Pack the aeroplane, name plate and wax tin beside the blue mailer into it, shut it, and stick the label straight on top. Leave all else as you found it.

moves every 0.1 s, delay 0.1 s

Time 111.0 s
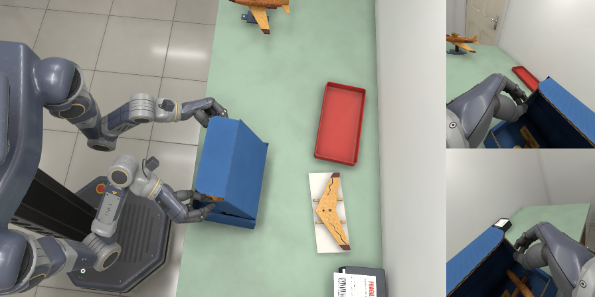C569 R484761309587546519524496403000t517538624i524554626m506551625r490543555l478542551e404796283 L495761365572546448440504420000t516463624i524446626m506449624r490458556l478458551e396801376

R492521502499496494500 L492521499499503494500
R495521502498496494500 L494521499499503494500
R499520501498496494500 L496521499499502494500
R503518500499496494500 L499518498499500494500
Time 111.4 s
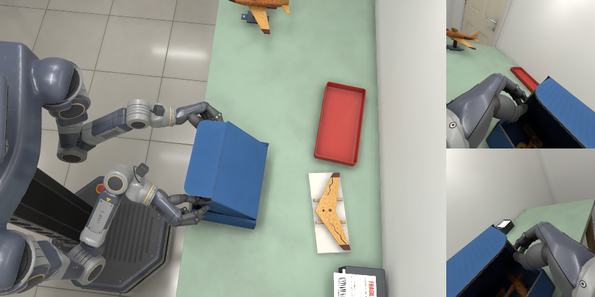C569 R480769309591537521526491404000t516538624i525554626m506551625r490543555l478542551e393800274 L492768366576537446439509421001t515463624i524446626m506449624r490458556l478458551e374798366

R506515500499496496500t499522491m499494497 L502515497499499496500
R509510500499495498500 L504511496500499498500
R511507500499495499500 L505508495500499499500
R511505500499496500500 L505506495500499500500m499505498r500499500
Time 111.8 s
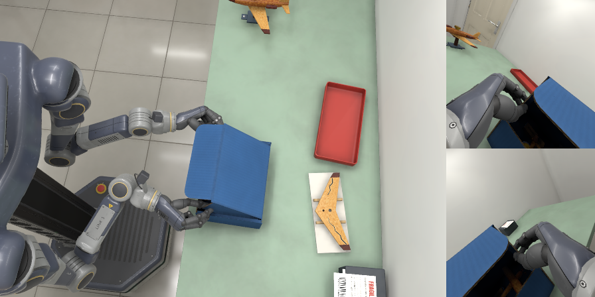C569 R483773308592530524529488405000t516538624i525554626m506551625r490543555l478542551e387801269 L492773366580531448443513419001t515463624i524446626m506449624r490458556l478458551e366795361

R511503499500496501500 L505504495500499501500
R510502500500495501500 L505502495500499501500
R509502500 L504502495501499501500t500484494i497511496m500504498
Lt500494499i499504499m500501500
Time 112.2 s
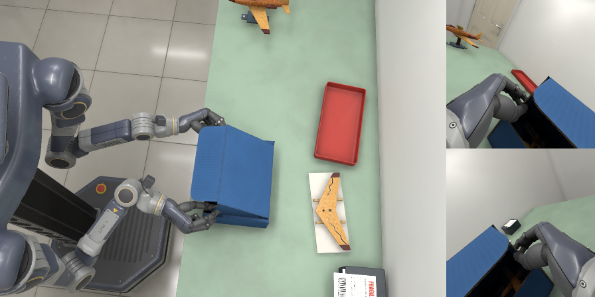C569 R488774307591530528533488406000t516538624i525554626m506551625r490543555l478542551e386801269 L495773365582530451446513417000t515463624i524446626m506449624r490457556l478458551e367795360

L501502497t500501500i500499500m500499500
Lt500502500i500498500m500498500
Lt500503500i500497500m500496500
Lt500504499i500497499m500495500
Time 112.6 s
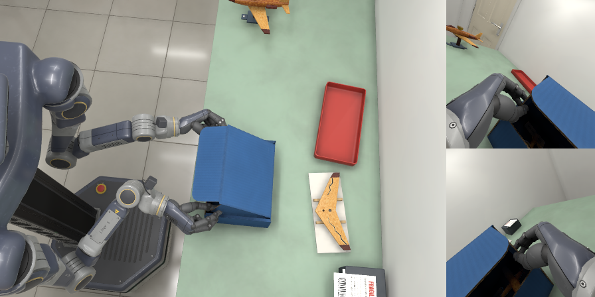C569 R488774307591530528533488406000t515538624i525554626m506551625r490543555l478542551e386801269 L495774364582531452446513417005t515465624i524443627m506447624r490457556l478458551e368795360

Lt500507500i501487500m500489501r500502503l500502504
Lt500505500i500488499r500501503l500501503
R500501502 Li499491498m500493501r500502507l501502506
Li499501499r500500504l500501503
